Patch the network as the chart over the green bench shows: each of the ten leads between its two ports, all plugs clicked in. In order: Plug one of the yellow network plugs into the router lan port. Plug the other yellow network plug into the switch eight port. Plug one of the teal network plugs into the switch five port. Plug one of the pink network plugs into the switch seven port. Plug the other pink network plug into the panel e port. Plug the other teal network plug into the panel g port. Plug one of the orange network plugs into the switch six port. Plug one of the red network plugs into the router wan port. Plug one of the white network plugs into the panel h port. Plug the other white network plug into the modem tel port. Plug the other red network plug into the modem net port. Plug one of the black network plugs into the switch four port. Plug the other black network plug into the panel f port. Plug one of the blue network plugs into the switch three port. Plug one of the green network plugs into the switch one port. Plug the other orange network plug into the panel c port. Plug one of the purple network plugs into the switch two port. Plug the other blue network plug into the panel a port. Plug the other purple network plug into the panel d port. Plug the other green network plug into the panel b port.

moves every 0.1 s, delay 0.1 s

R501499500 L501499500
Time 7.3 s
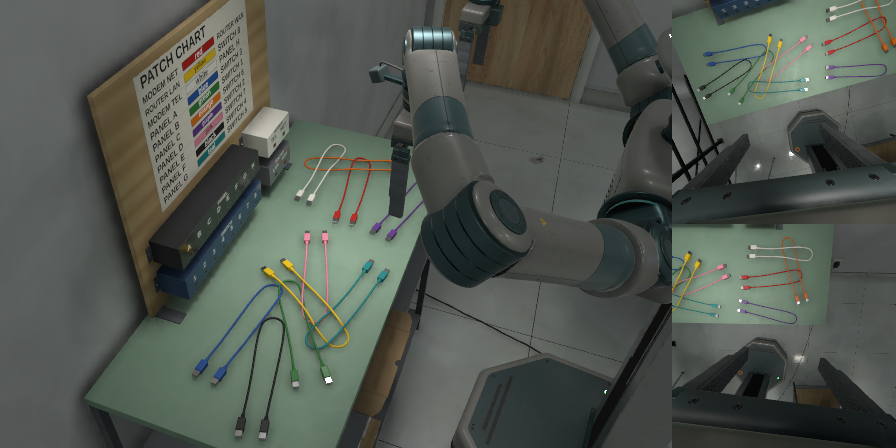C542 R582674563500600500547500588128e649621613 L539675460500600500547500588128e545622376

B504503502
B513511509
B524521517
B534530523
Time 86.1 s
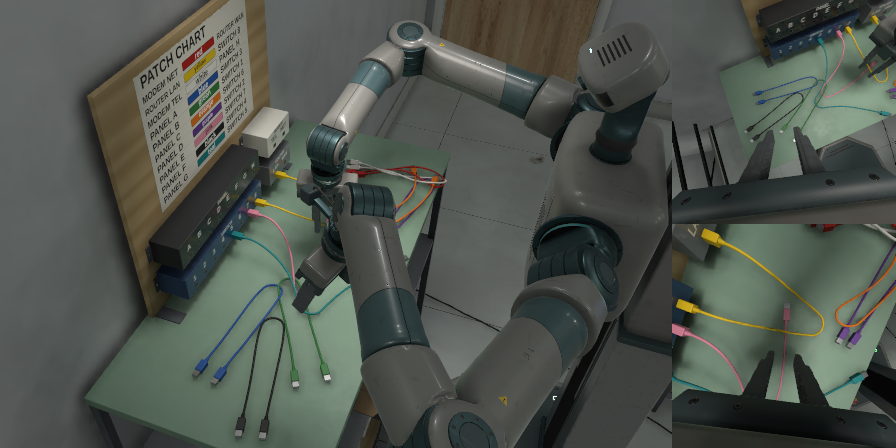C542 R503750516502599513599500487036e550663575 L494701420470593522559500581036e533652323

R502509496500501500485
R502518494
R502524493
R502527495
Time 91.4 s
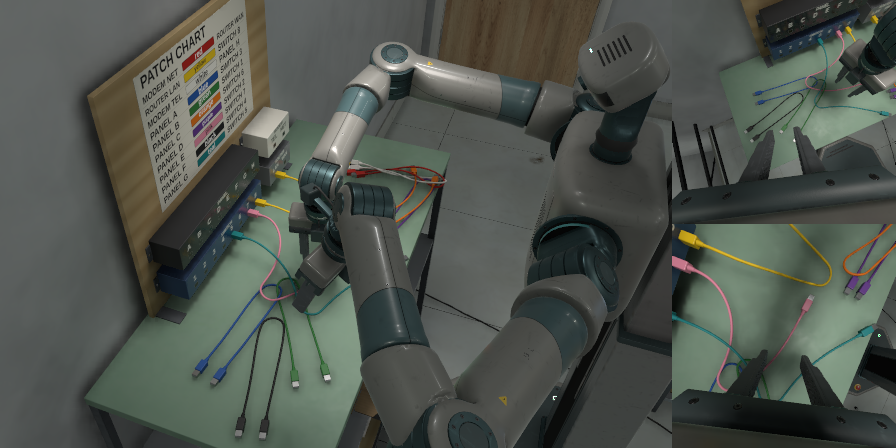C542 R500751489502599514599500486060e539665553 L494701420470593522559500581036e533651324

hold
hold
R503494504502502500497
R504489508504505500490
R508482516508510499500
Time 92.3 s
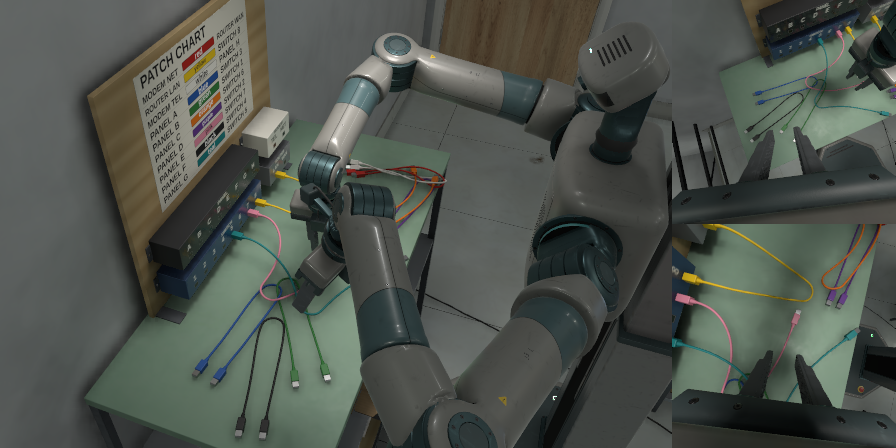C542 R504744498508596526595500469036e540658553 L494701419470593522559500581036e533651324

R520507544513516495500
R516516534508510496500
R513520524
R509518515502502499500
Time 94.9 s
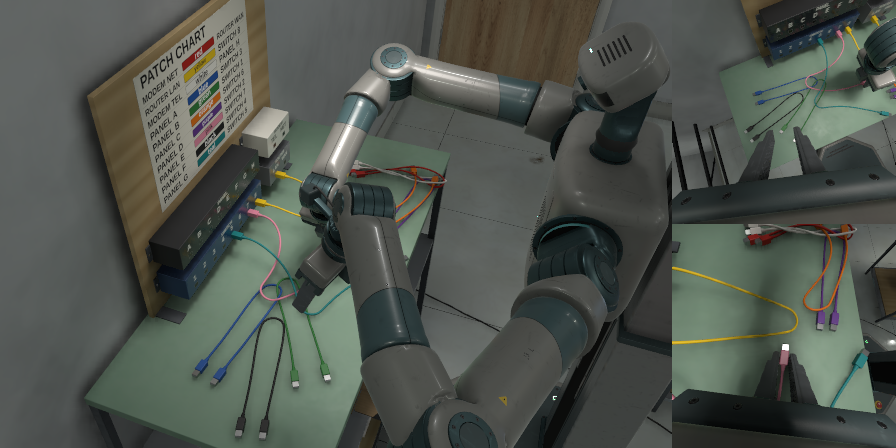C542 R512762515520591537588500453014e540668557 L494701420470593522559500581036e533652323

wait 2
R500495499
R499490497
R497481493
R496473489
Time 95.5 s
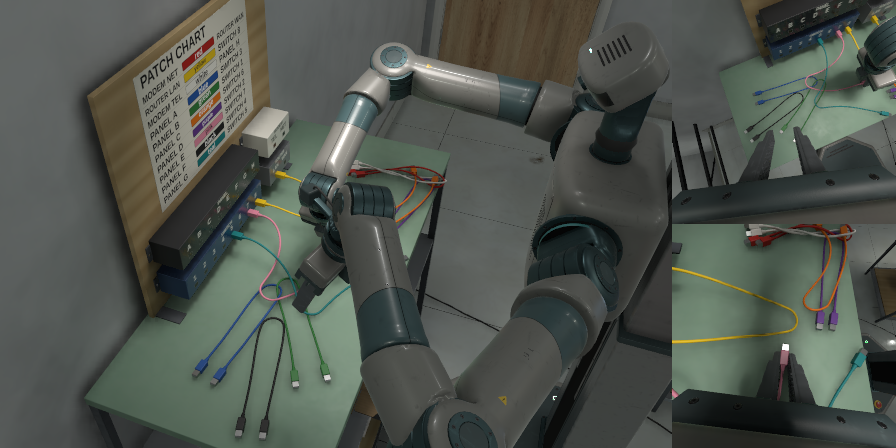C542 R512760514520591537588500453014e540667556 L494701420470593522559500581036e533652323

R495466487
R494463486
R491462485499496500500
R488464486500491500500
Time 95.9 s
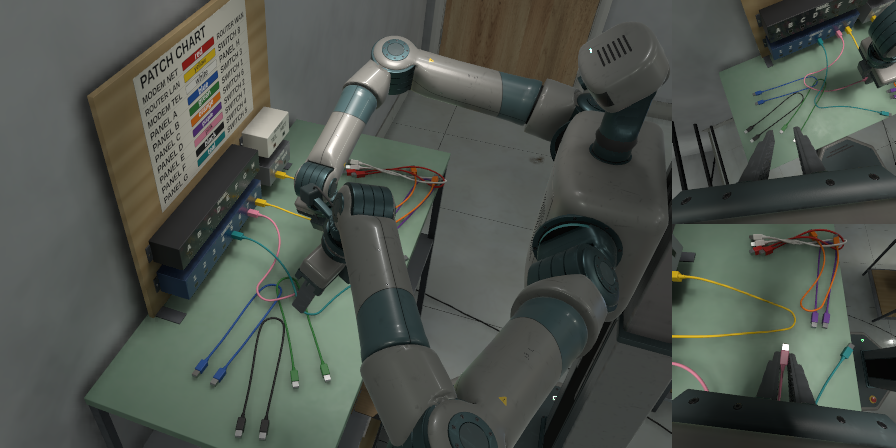C542 R509749510519591537589500454014e539661553 L494701420470593522559500581036e533652323

R483469488499481500500e499479484
R478473491500472500500
R474477493499463500500
R471480495499458501500
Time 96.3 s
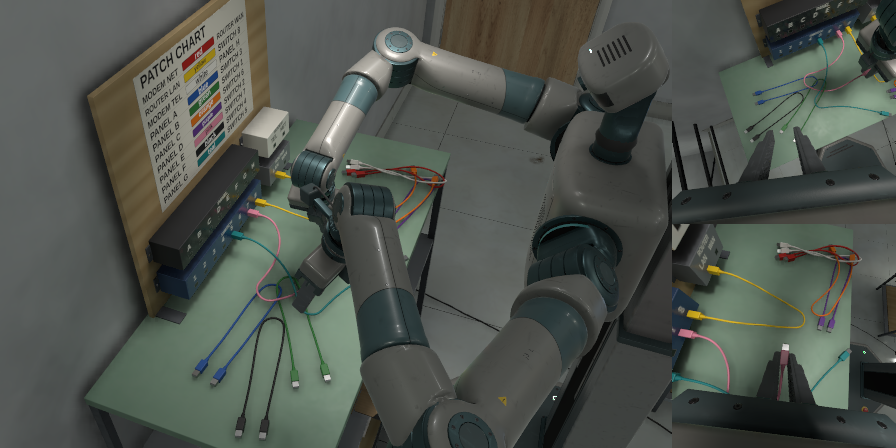C542 R502739506509591541598500479014e539654549 L494701419470593522559500581036e533652324

R469482495499455501500
R468482495499453501500
R468482495499453500500
R469482495500453500500
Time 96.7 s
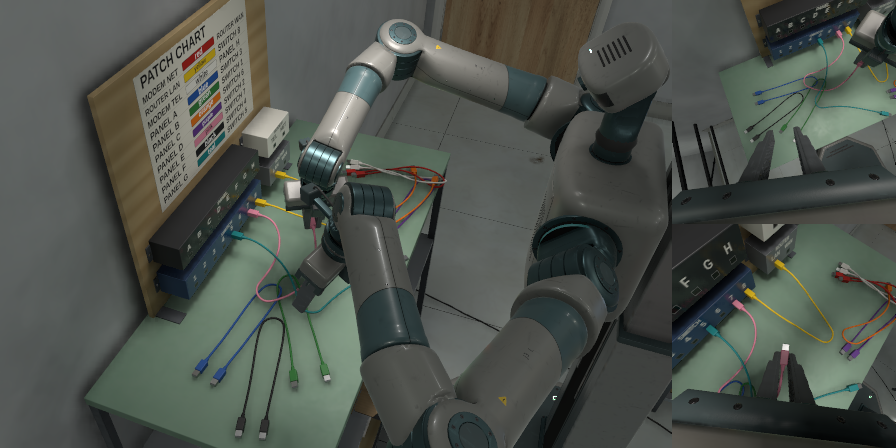C542 R492734505488591539596500530014e541650550 L494701420470593522559500581036e533652324

R468481495500453500500
R468481495499453500500
R467481495499454500500
R467482495499456500500
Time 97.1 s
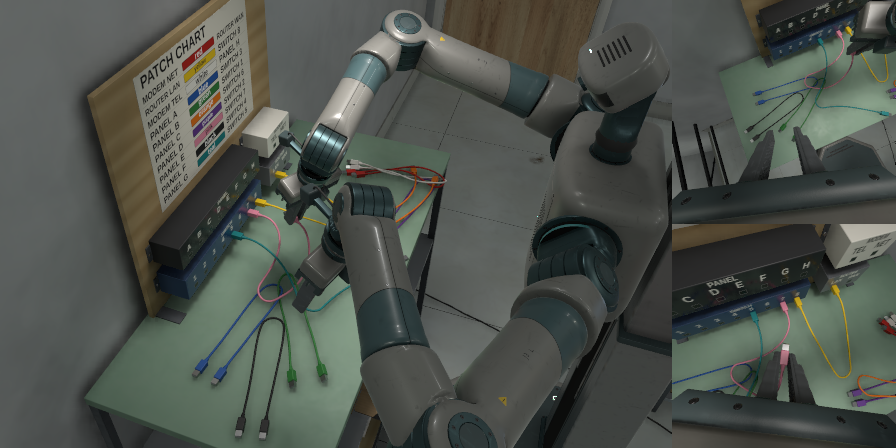C542 R481728503471592527568500573014e543648556 L494701420470593522559500581036e533652324

R464484497500464500500
R462487499500472500500
R462494503500483500500
R463500507500490501500
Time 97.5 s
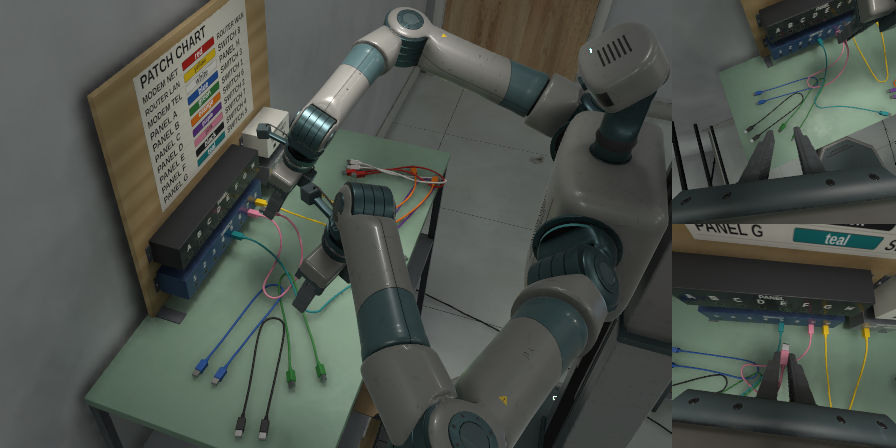C542 R469724503465592516539499592014e544649559 L494701420470593522559500581036e533652323

R467504509
R472504510
R480503508
R487500506
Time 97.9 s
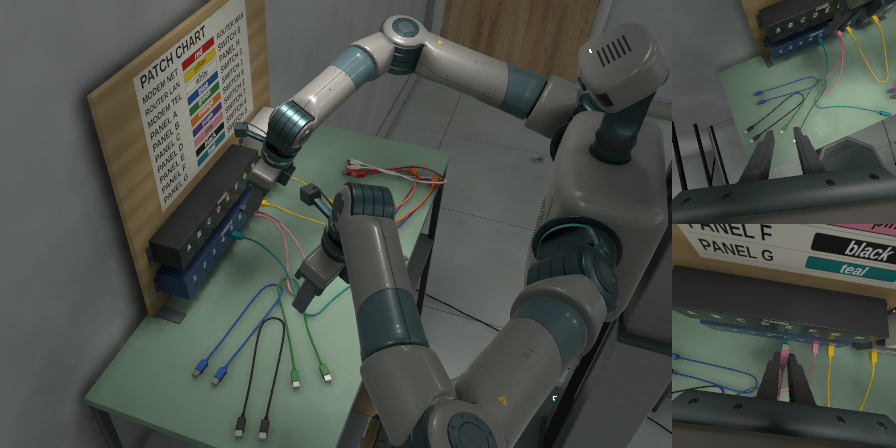C542 R459726505464592514535500594014e542653557 L494701420470593522559500581036e533652323

hold
R498499502
hold
hold
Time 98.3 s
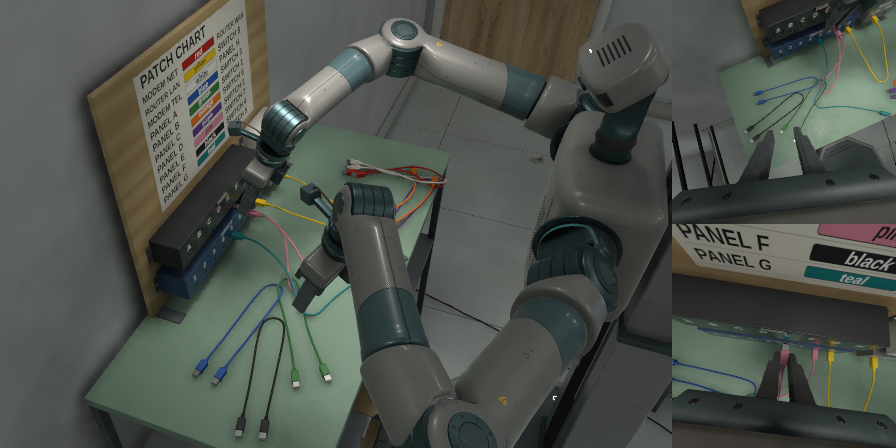C542 R457726506463592514535500594014e542654557 L494701420470593522559500581036e533652323

hold
R499499501
R496498502
R493498503
R492498504
R493499504
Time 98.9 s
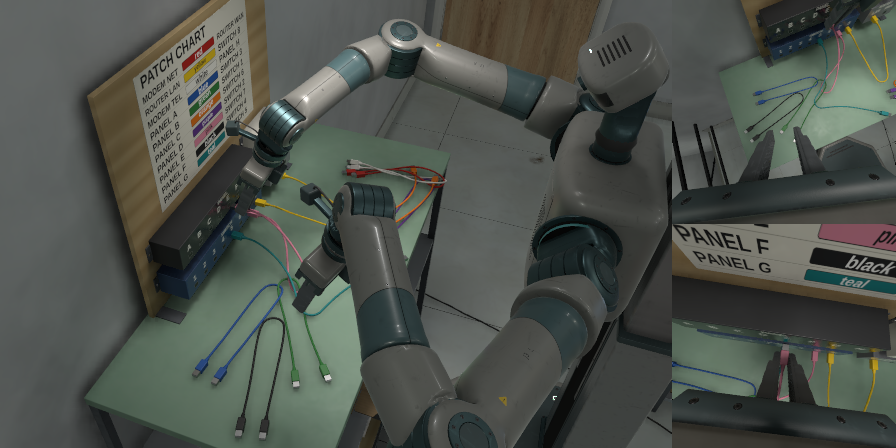C542 R455726507463592514535500594014e542654556 L494701420470593522559500581036e533652323

R494499504
hold
R497500502
hold
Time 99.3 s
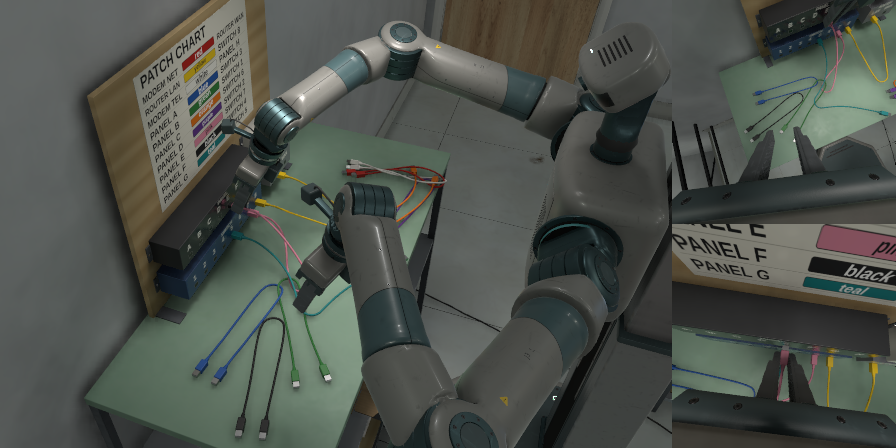C542 R454726507464592514535500594014e541655555 L494700420470593522559500581036e533652324

hold
hold
hold
R498500502
R496500502
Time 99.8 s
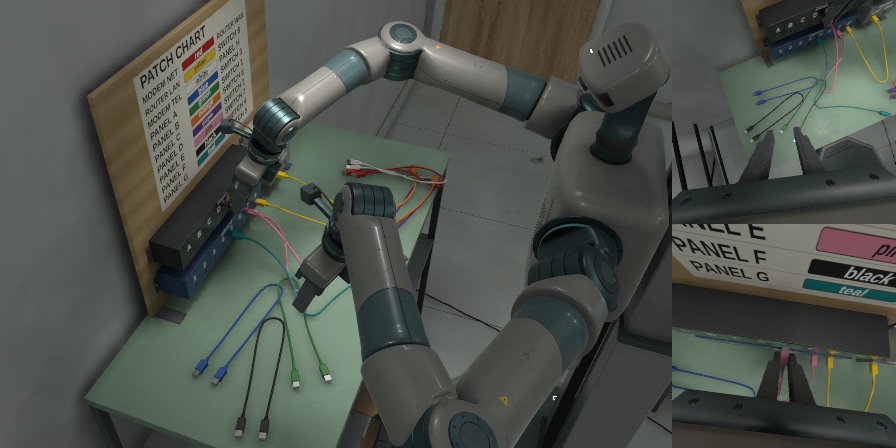C542 R453726508463592514535500593014e541655555 L494701420470593522559500581036e533652324

R493500503
R491500504
R490500505
R489500505
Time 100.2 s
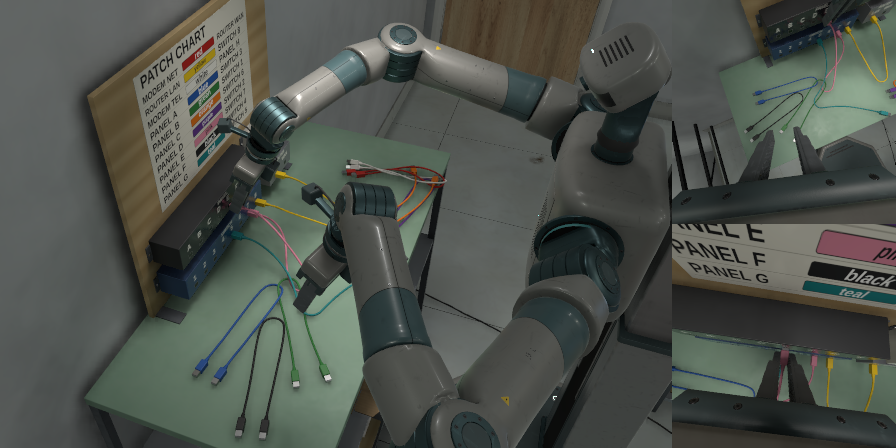C542 R452726508465593514536499593014e541655554 L494700419470593522559500581036e533652324

R489500505
hold
hold
hold
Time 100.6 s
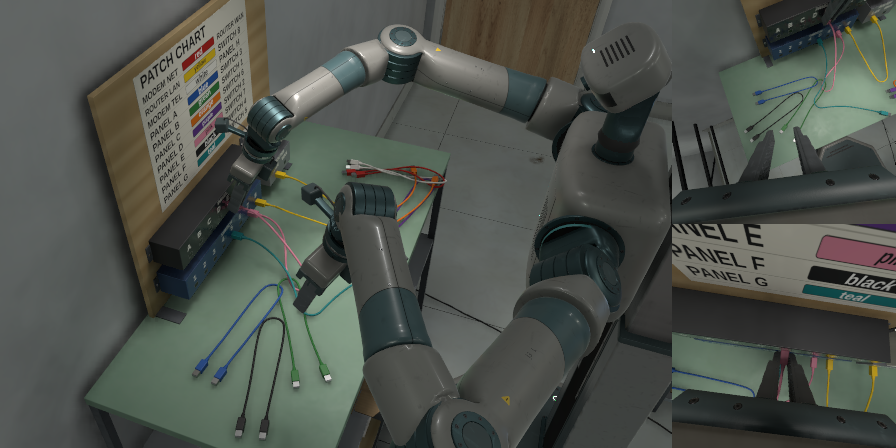C542 R452726508465593514536499593014e540656553 L494700420470593522559500581036e533652324

hold
R496500502
R499500501
R500500501
R501500501500500502510
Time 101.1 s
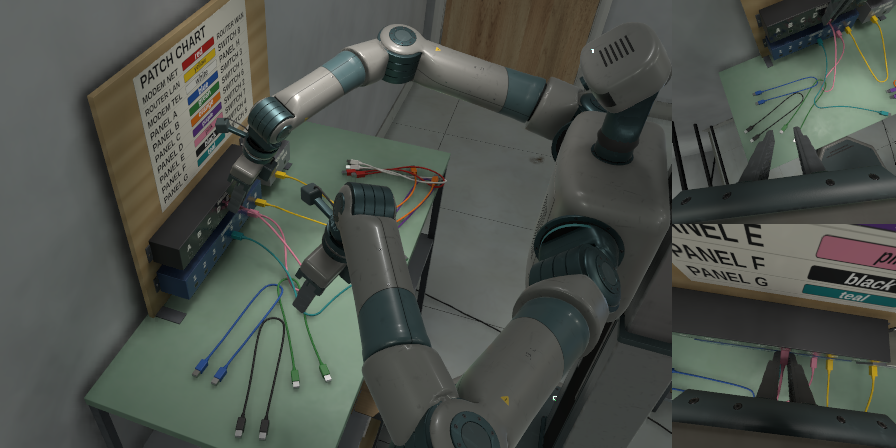C542 R452726508464592514536499593014e541655554 L494701420470593522559500581036e533652324

R501500501500500501509
R503498499
R505492499
R507487499
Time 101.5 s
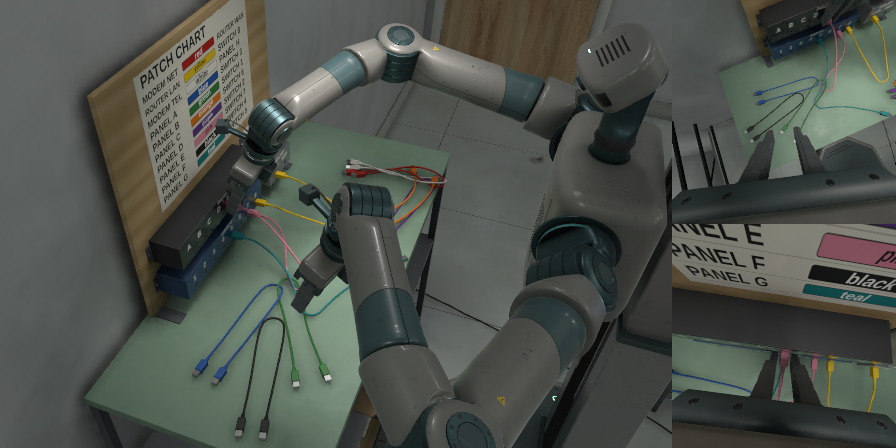C542 R451726508463592514536500593023e541655554 L494701420470593522559500581036e533652323

R508484499
R508484498
R506488499
hold
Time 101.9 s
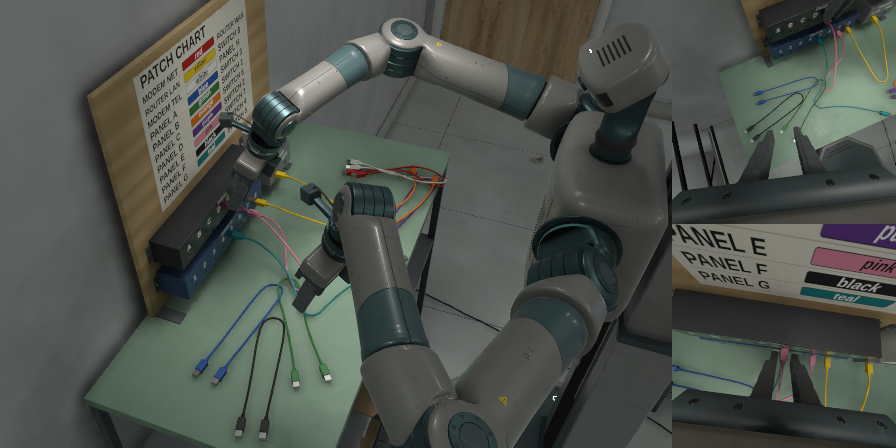C542 R453721507463592514536500593023e542652555 L494701420470593522559500581036e533652323

R502496501
hold
hold
hold
hold
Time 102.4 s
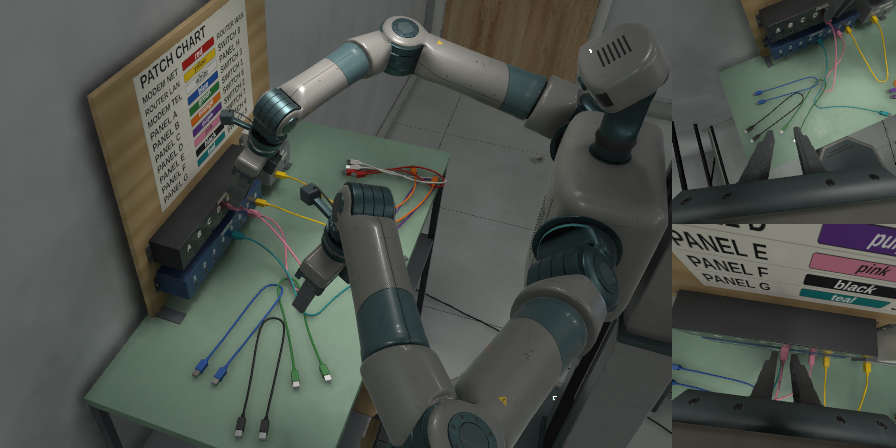C542 R454720507463592514536500593023e542652555 L494701420470593522559500581036e533652323

R505496500499501500500e500496498
R511493499500504500500
R524491498500512500500
R539492497500522500503
R554497497500533501500
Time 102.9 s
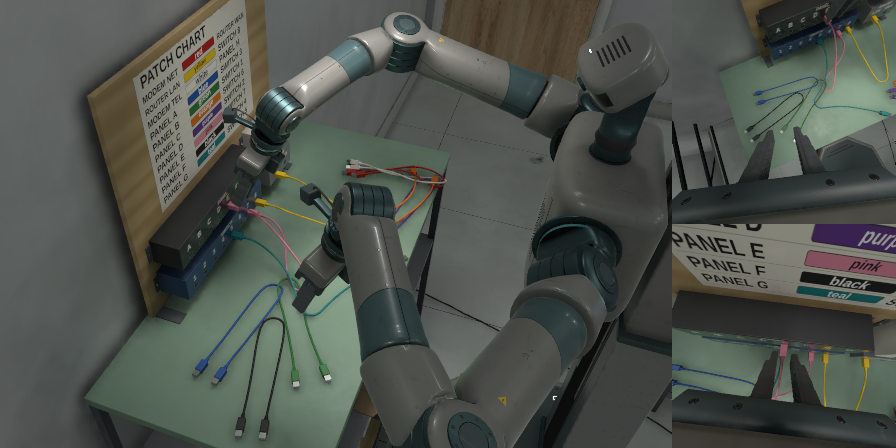C542 R458719507465592517542500591024e543647555 L494701420470593522559500581036e533652323

R565504498500541501500
R572510498501546500500
R575514498501549500504
R575516498501550500500
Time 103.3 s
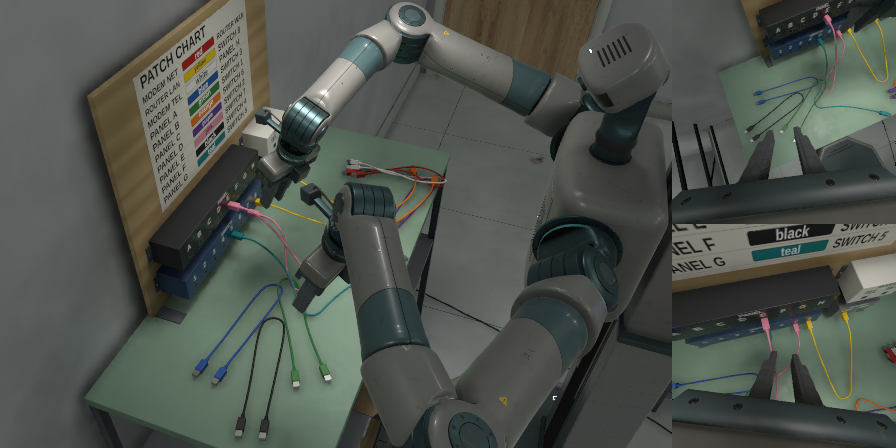C542 R478720505474592530577501564030e544643553 L494701420470593522559500581036e533652323

R575518498501551500500
R575520498501551499500e495504490
R575523498501551499503
R573526498501551499500
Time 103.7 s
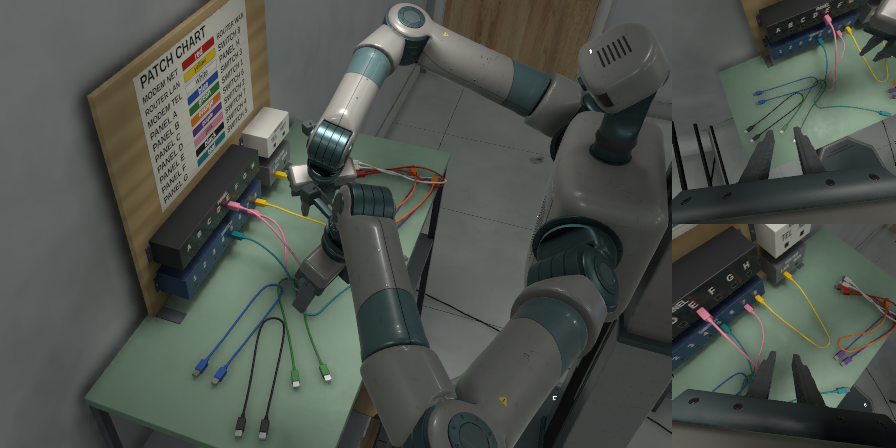C542 R501726504494591540599501513033e543644551 L494701420470593522559500581036e533651324

R571530498501550499500
R569534497500550499500
R567538497500549498503
R562540498500545498500e500524518
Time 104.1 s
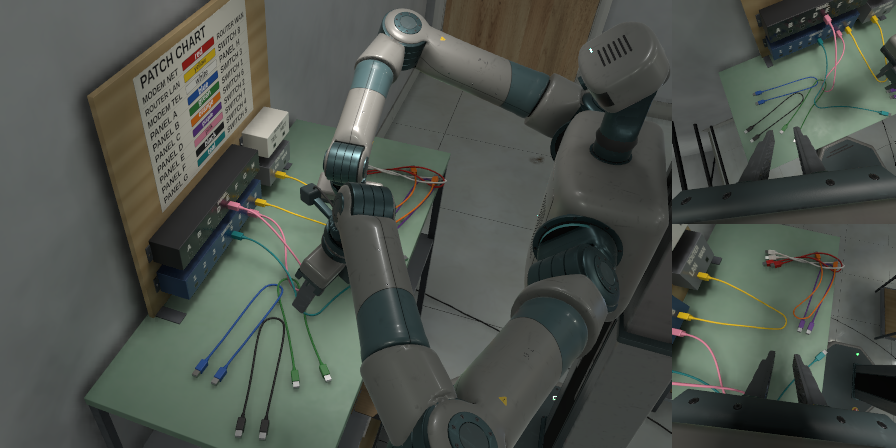C542 R523736503516591538591501459036e542649553 L494701420470593522559500581036e533651324

R556540498500539498500
R543532498500528499500
R531523498500518499500
R518513499
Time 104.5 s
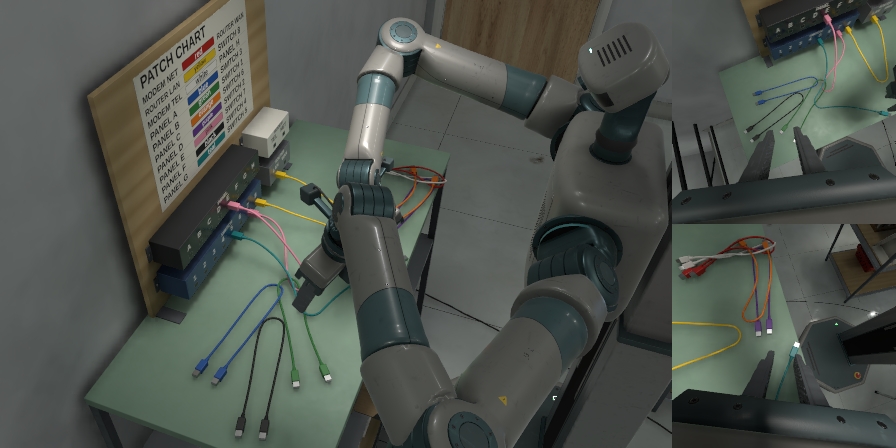C542 R540748502531591529567500426036e542655558 L494701420470593522559500581036e533652324

R510507500
hold
hold
hold
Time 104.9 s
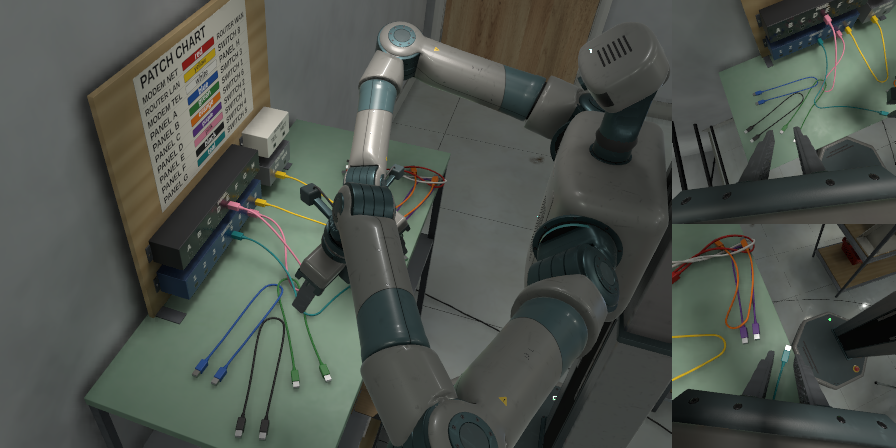C542 R543751502533591527563500423036e542657559 L494701420470593522559500581036e533652323

hold
R501504499500504500500
R501509498500508501496
R502516498500512501500
R503521499499514501500
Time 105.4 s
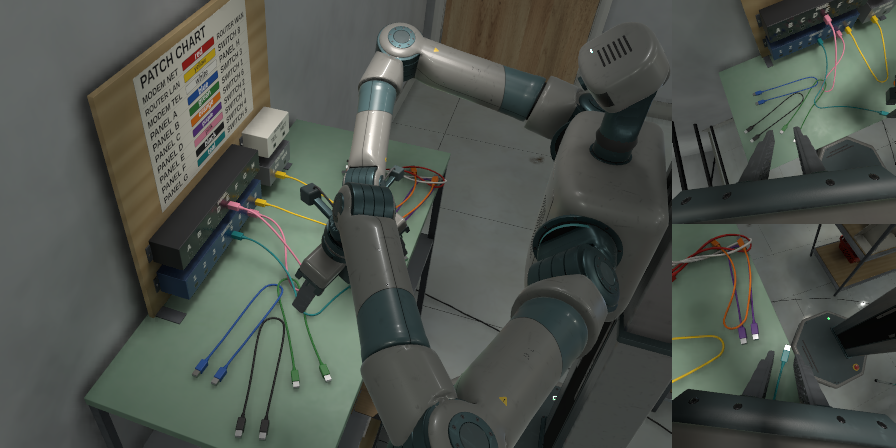C542 R543753501534591525559500420032e542659559 L494701420470593522559500581036e533652324

R505523500499511500500
R506521502
R506516502
R505510502
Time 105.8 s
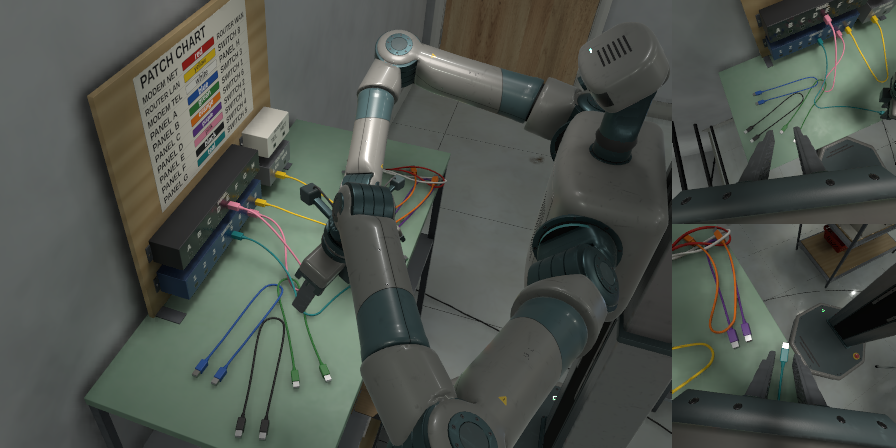C542 R544760501536591521550500413032e542664561 L494701420470593522559500581036e533652324

R504505502
hold
hold
hold
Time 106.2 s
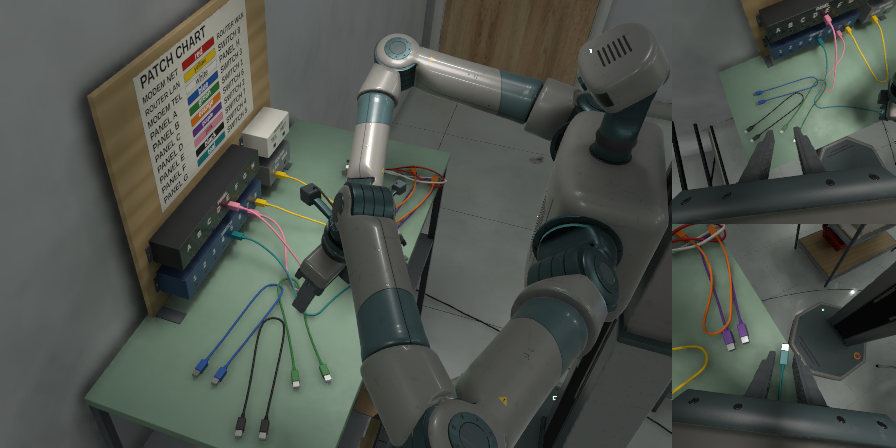C542 R545762502536591521550500413032e542665562 L494701420470593522559500581036e533652323

R501499500500500500468
hold
hold
hold
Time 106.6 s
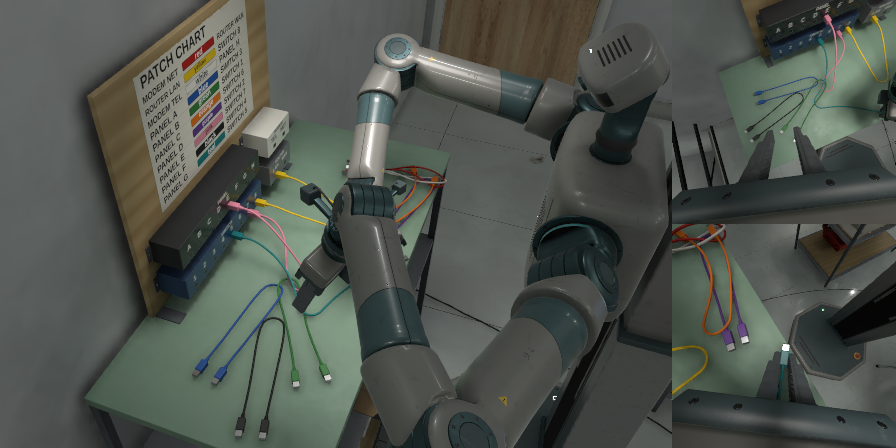C542 R545762501536591521550500413014e542665561 L494701420470593522559500581036e533652324

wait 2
R499496500
R497490499
R493481497500498501500
R488473497500493501500
R482467499500484500500
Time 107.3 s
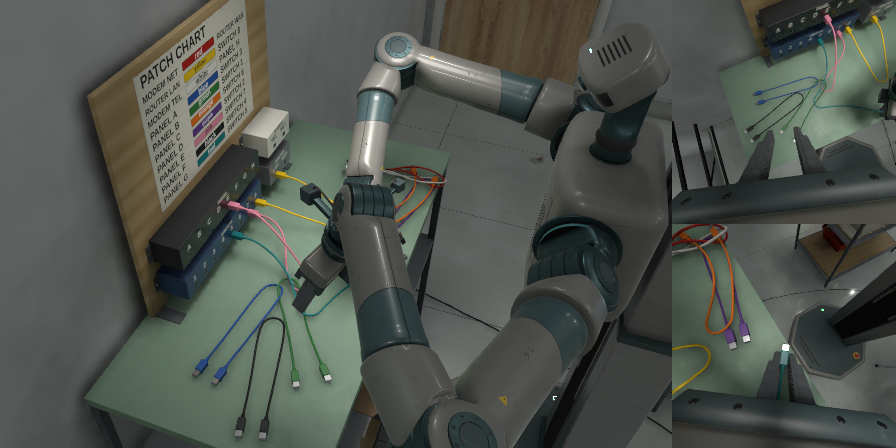C542 R543758501536591521551500414014e542662561 L494701420470593522559500581036e533652324

R476465503500474500500
R470464507500464500500
R467465510500458500500e500475486
R465465511500454501500e502474489
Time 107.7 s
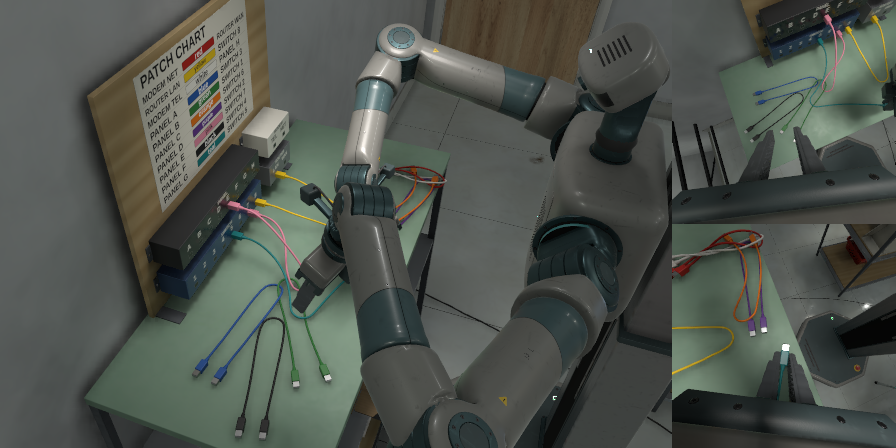C542 R535748502528591530574500433014e542654556 L494701419470593522559500581036e533652324

R465466512500453501500e504475493
R464466512500453501500e506477499
R463467513500453500500e508479505
R462470513500452500500
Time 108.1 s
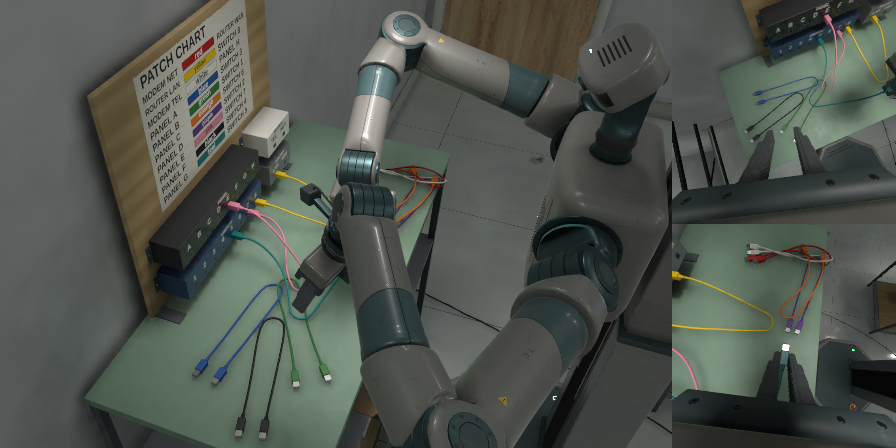C542 R523737506509591539598500478014e544646556 L494701419470593522559500581036e533652324

R460473514500452500500
R459477514500452501500
R457479515500452501500
R456481514500452501500
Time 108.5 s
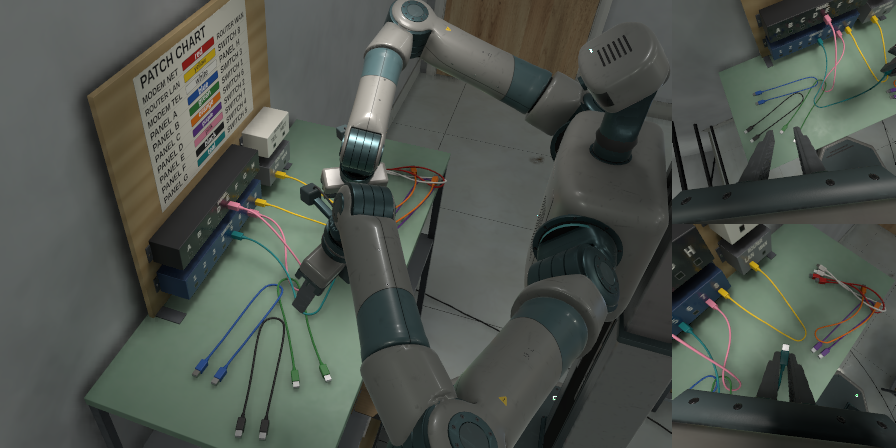C542 R510729510488592538595500531014e548643562 L494701420470593522559500581036e533652324

R455482514500452500500
R454482515500453500500e518501533
R453483516500455500500e518503533
R451483517500461501500e514505526
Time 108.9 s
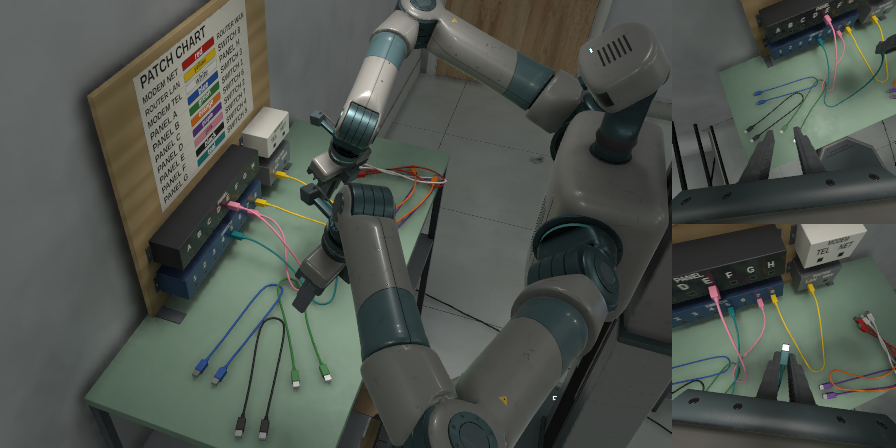C542 R495723515471592526566499575014e553642572 L494701420470593522559500581036e533652323

R450485517500468501500
R451491517500479501500
R454499516
R459506515500495501500
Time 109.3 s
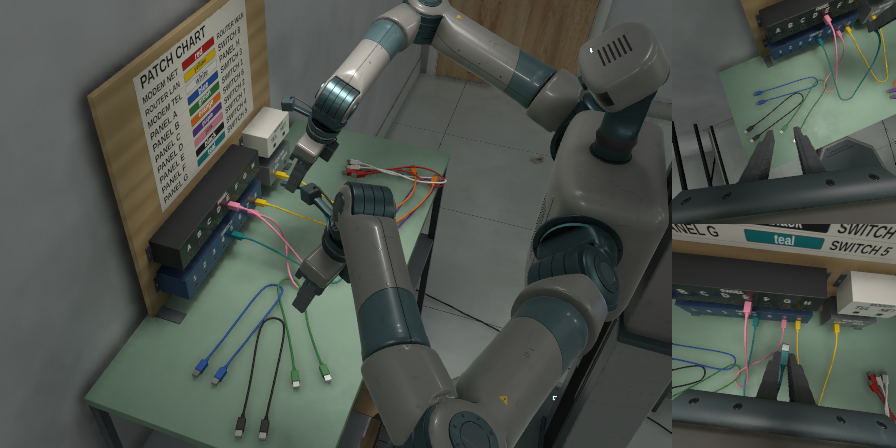C542 R479719521464592515538500592014e555645577 L494701420470593522559500581036e533652323

R465512513
R472514511
R478514509
R486511506
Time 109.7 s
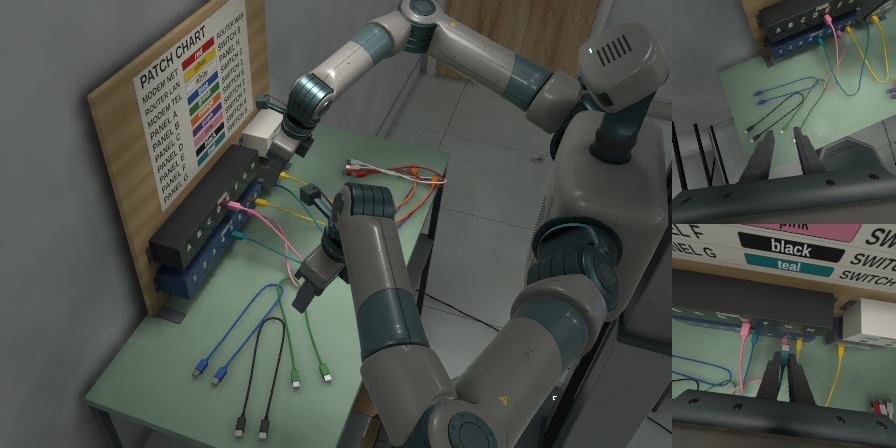C542 R467723525464592514535500593014e552650575 L494701420470593522559500581036e533652323

R491507504
R496504502
hold
hold
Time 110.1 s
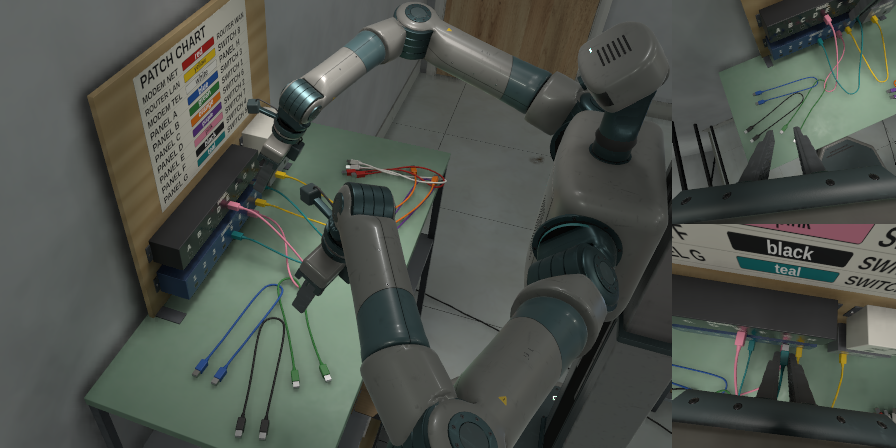C542 R464726526463592514535500594014e551652574 L494701420470593522559500581036e533652323

hold
hold
R499499502
R497499502
R494499503
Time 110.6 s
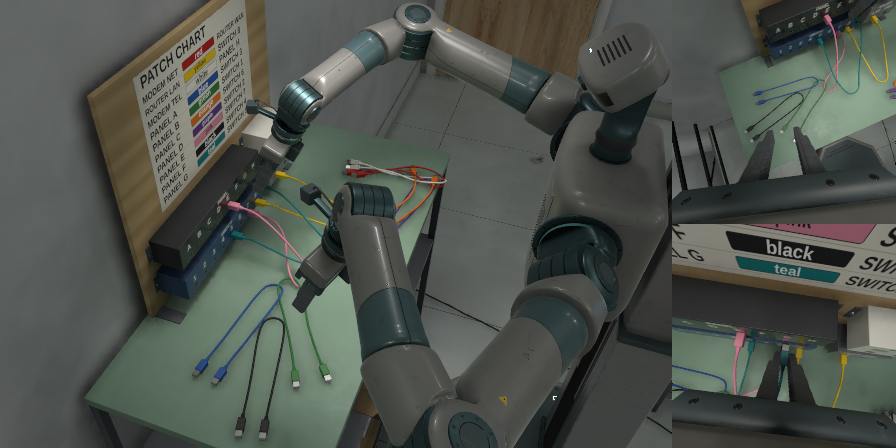C542 R463726526463592514536500593014e551652574 L494701420470593522559500581036e533652323

R493498503
R493498504
R494498503
hold
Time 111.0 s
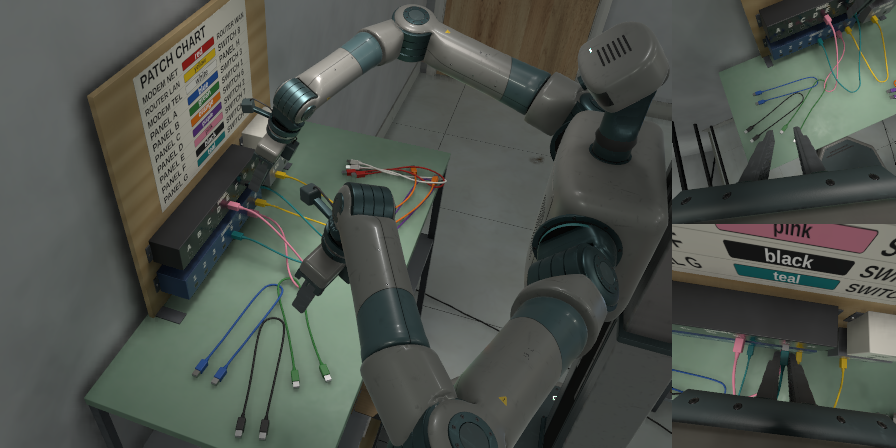C542 R461726527463592514536500593014e550653573 L494701420470593522559500581036e533652323

R498499502
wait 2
R497499502
R495499503
R493499504
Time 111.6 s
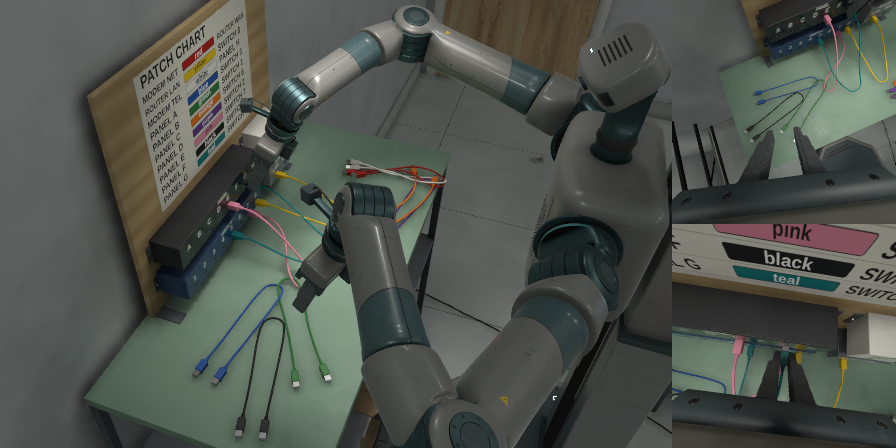C542 R460726527464592514535500594014e550653572 L494701420470593522559500581036e533652323

R492499504
R490499505
R489499505
hold
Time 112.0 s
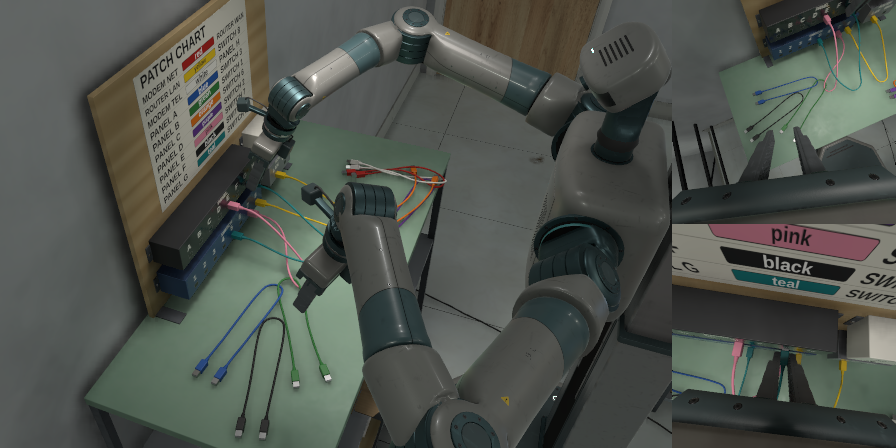C542 R459726528464592514535500594014e549654571 L494700419470593522559500581036e533652324

hold
hold
hold
R497499502
R499499502
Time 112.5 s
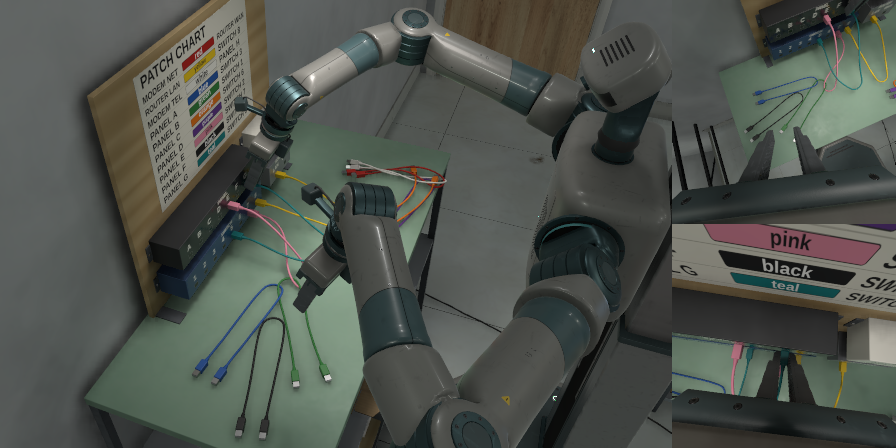C542 R459726528465593514536500593014e549654571 L494700419470593522559500581036e533652324

R500499501
R501499501500500502510
R501499501500500502509
R501500500500500501500
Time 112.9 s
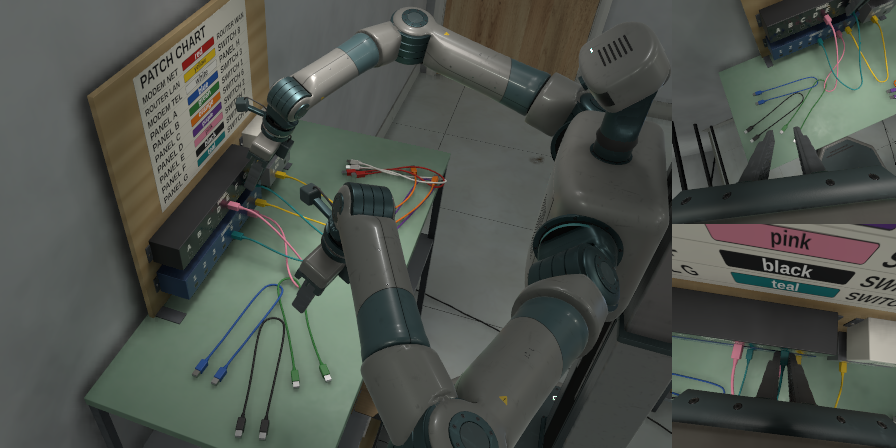C542 R458726528464592514536500593024e549654572 L494701420470593522559500581036e533652323

R502499500
R502497500
R504493500
R506488499
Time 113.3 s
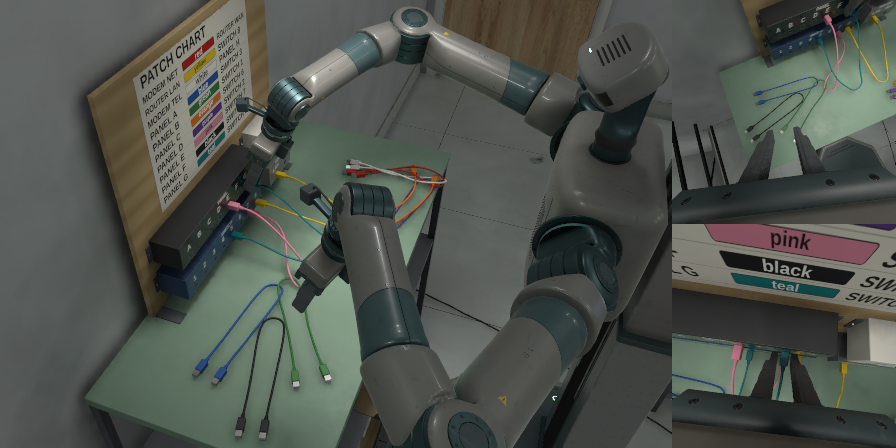C542 R459726528463592514536500593023e550653572 L494701420470593522559500581036e533652323

R508485499
R508484498
R507488499
hold
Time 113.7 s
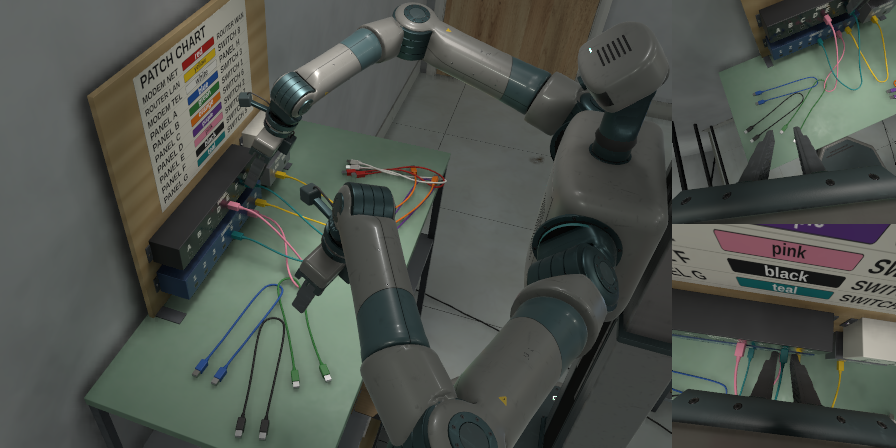C542 R461721527463592514535500593023e551651573 L494701420470593522559500581036e533652323

R502496500
hold
hold
hold
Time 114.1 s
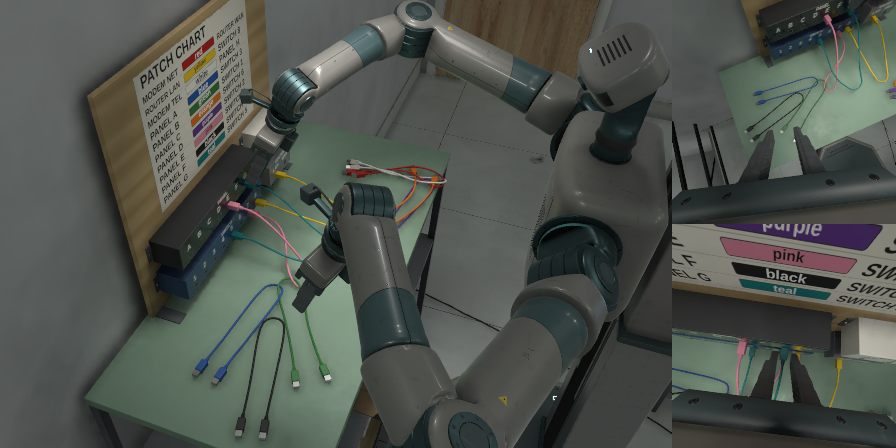C542 R461720527463592514536500593023e551650573 L494701420470593522559500581036e533652323

R505496502
R509493504
R519491510499500498500
R531491517499500496504
R544494528498500494500e525491532
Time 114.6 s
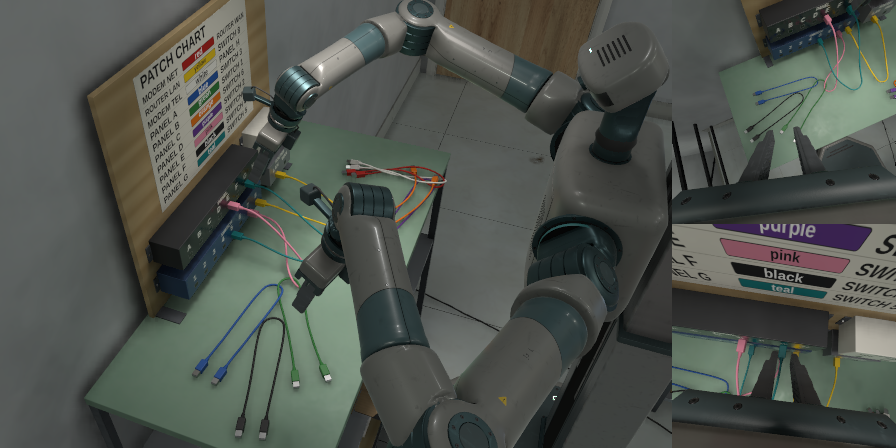C542 R464719529464592514536500593023e554649576 L494701419470593522559500581036e533652323

R553499536497500493500
R559505542497500492500
R561509544497500492504
R562513545497500491500
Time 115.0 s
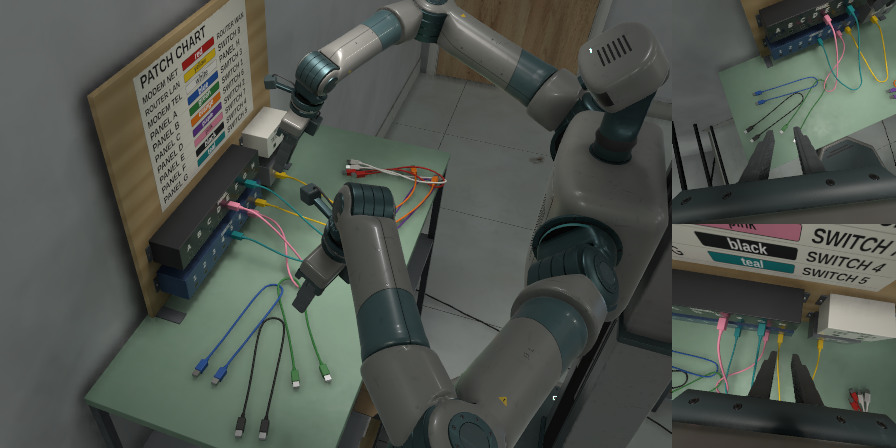C542 R481718539470595511535500593031e566647591 L494701420470593522559500581036e533652323

R563515545497500491500
R563516545497500490500
R563516545497500490504e548511539
R562516545497500490500e549511536
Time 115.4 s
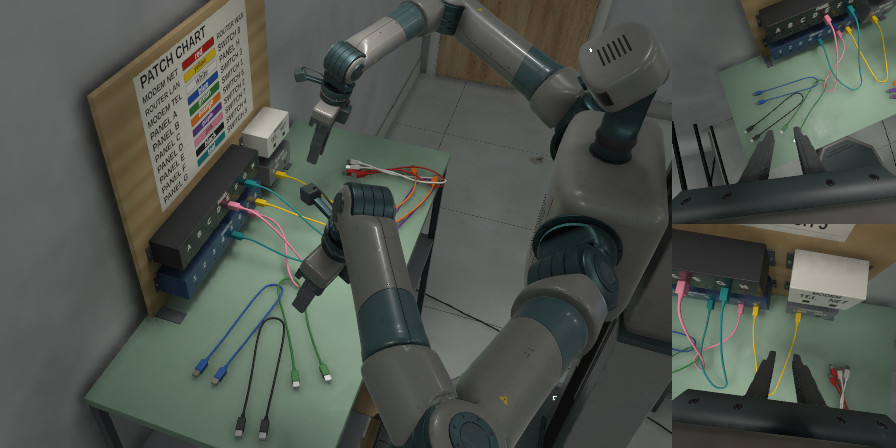C542 R500723553479597508535500594035e582651605 L494701420470593522559500581036e534652323

R562516545497500491500e552511534
R562516544497500491500
R562517544497500491504
R562516544497500490500
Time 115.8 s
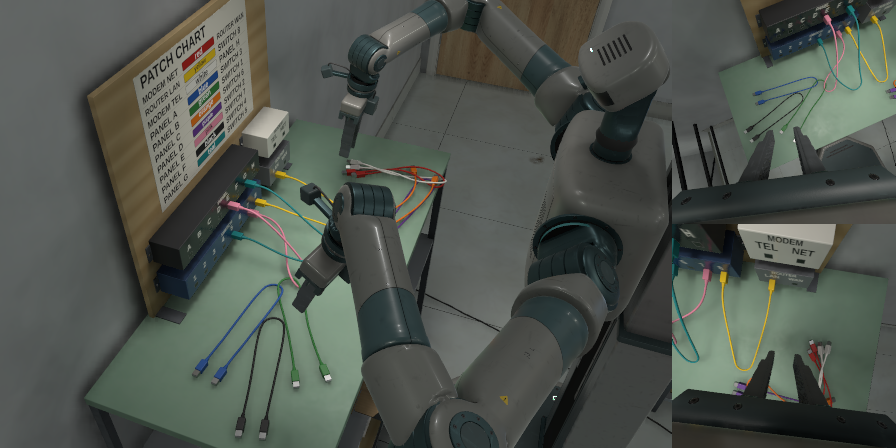C542 R520728567488599504535500594039e599655615 L494701420470593522559500581036e534652323

R561516544497500491500
R558515542497501492500
R553513538498501493500e550512515
R541510529
